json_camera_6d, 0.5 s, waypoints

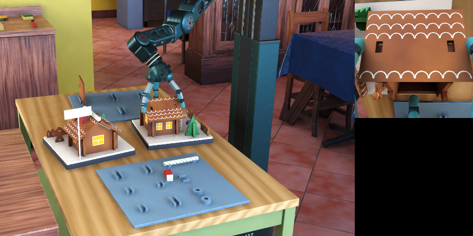R -61 -49 1944, 5 96 26, -97 -1 24, 139, tips 0 -82 153, 73 42 151, -58 34 156. Base. Camera 783, 2 -93 -36
{"arm": {"position": [-0.061, -0.049, 1.944], "rotation": [-0.237, 0.266, -0.934, -0.970, -0.014, 0.242], "gripper": 0.139, "thumb": [0.000, -0.082, 0.153], "index": [0.073, 0.042, 0.151], "middle": [-0.058, 0.034, 0.156]}, "base": [0.000, 0.000, 0.000]}

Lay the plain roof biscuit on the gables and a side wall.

{"arm": {"position": [-0.061, -0.047, 1.948], "rotation": [-0.217, 0.262, -0.940, -0.976, -0.028, 0.218], "gripper": 0.124, "thumb": [-0.001, -0.073, 0.155], "index": [0.061, 0.031, 0.156], "middle": [-0.058, 0.034, 0.156]}, "base": [0.000, 0.000, 0.000]}
